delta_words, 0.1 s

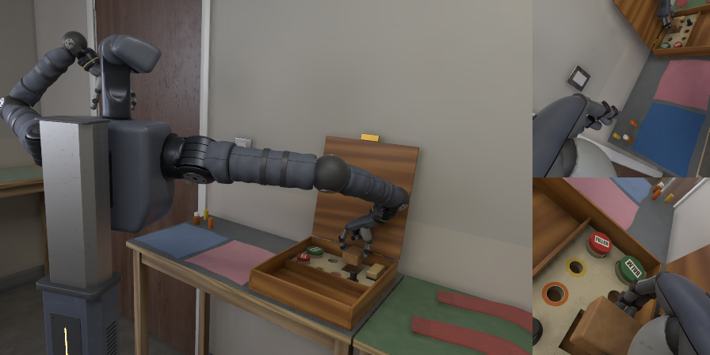R 310 484 1157, 2 100 2, -82 0 58, 47, tips 15 15 125, 23 77 125, 7 77 126, -10 43 56, -22 42 51. L -501 81 1306, 4 100 -2, -97 3 -26, 96, tips 15 12 123, 21 -106 124, 4 -106 125, -13 -107 122, -28 -104 102. Base. Camera 564, 1 22 98, 100 -6 0

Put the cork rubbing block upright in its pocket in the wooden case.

R down 10 tipaway 0 close 15t501513498i500494499m499494499r500500500l501499501 L right 0
